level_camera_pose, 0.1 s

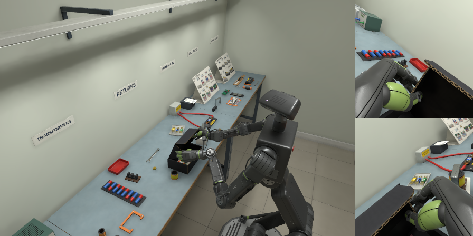R 93 1020 1442, -84 54 10, 7 -8 99, 6, tips 17 38 124, 21 63 128, 5 55 126, -12 48 121, -28 49 109. L 2 1033 1274, -57 42 71, 81 16 56, 6, tips 18 -40 124, 21 -65 128, 4 -58 128, -13 -51 121, -28 -50 110. Base. Camera 1185, -1 52 86, 100 1 0
R523755611416554510507492599006t500500500i500500500m500500500r500500500l500500500 L501758568443542571581516556006t500500500i500500500m500500500r500500500l500500500 B500500500

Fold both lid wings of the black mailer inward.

R524761607414551508504490599000t499509497i499482494m500495498 L504763569443534575582520553000t498490497i499518494m500509496r500501500l500499500
